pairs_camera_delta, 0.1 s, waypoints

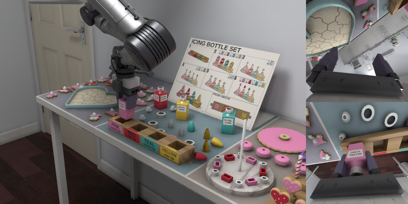R -95 3 1217, 0 92 38, 70 27 -66, 43. L -167 -127 1447, -54 80 -28, 14 -24 -96, 94. Base. Camera 570, 0 -93 -38

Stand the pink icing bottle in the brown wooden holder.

R: position x=-13 y=+2 z=-1 rotation rx=-0.5 ry=-0.7 rz=+0.1 grip=-4 | L: position x=+1 y=+0 z=+0 rotation rx=+0.0 ry=+0.2 rz=-0.4 | base forward=+0 left=+0 turn_left=+0.0
